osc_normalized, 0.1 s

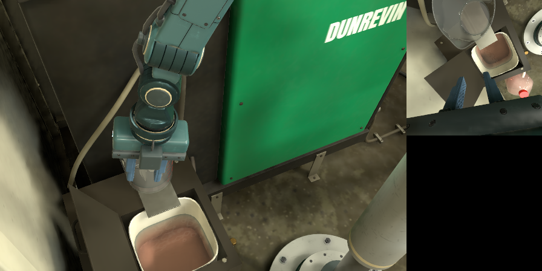R 465 173 205, 16 11 -98, -88 -43 -19, 35. Camera 246 486 821, 20 -56 -81, -93 -36 1

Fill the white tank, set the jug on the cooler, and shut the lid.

[0.003, 0.114, 0.016, 0.019, -0.042, 0.111, 0.37]
